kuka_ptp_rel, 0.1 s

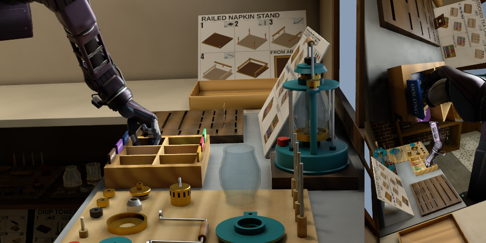R joints 68 96 -131 123 -5 -52 84, 235 -441 857, -17 -38 -91, 98 -15 -12, 8, tips 13 29 104, 20 49 105, 5 50 105, -8 34 55, -18 33 50. Torso joints 753. Base. Camera -390 -1686 1263, 49 84 -24, 85 -52 -6

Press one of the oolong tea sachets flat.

PTP_REL {A1 -0.18, A2 -0.76, A3 -0.44, A4 -0.71, A5 -0.53, A6 0.09, A7 1.02}
GRIP(7.8)
